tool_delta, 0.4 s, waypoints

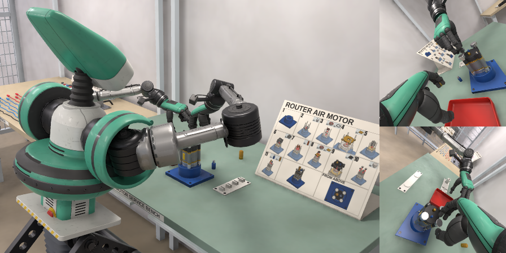R 38 560 1434, 1 100 -2, -57 2 82, 28, tips 14 25 124, 23 68 125, 6 69 125, -10 40 66, -22 39 60. L -22 601 1601, 32 94 -12, -86 34 38, 68, tips 15 -5 125, 24 -88 125, 6 -88 125, -10 -40 66, -22 -39 60. Base. Camera 722, 0 34 94, 100 -1 0

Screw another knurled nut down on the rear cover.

R500501501499500402499t500500500i500500500m500500500r500500499l500500500 L500500500500500500501t500501500i500500500m500500500r500500500l500500500 B500500500
